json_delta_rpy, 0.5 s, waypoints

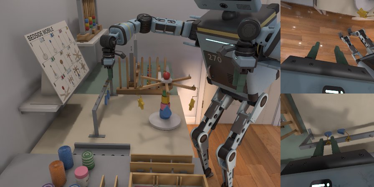R 615 -376 178, 0 1 -100, 58 81 0, 23. L 414 300 316, -1 0 -100, -65 -76 1, 50. Base. Camera 1137 737 653, -49 -75 -43, -83 55 -1

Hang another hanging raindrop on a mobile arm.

{"right": {"position": {"x": 1.5, "y": -0.6, "z": -9.5}, "rotation": {"roll": -0.2, "pitch": -0.2, "yaw": -0.9}}, "left": {"position": {"x": -0.2, "y": 0.1, "z": 0.1}}}
